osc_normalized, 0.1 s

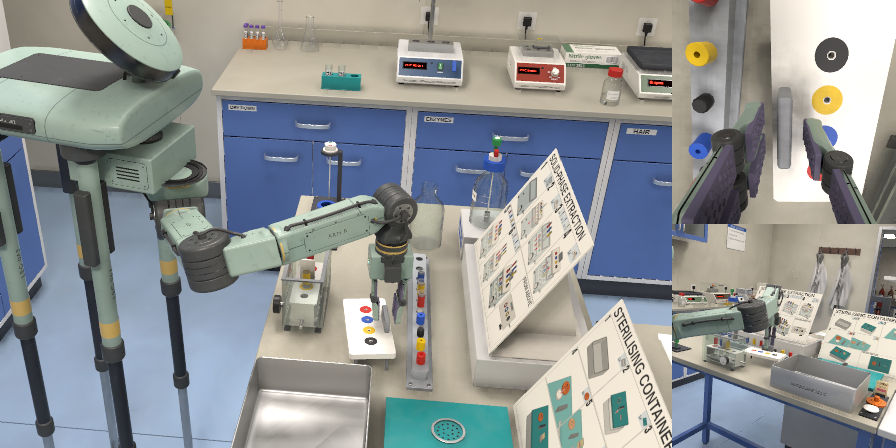R 727 -76 89, 0 0 -100, -93 -36 0, 30. Base. Camera 992 -1361 1026, -25 84 -49, 95 30 3

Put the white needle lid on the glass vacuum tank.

[0.002, 0.000, -0.019, 0.000, 0.000, 0.000, 0.51, 0.000, 0.000, 0.000]
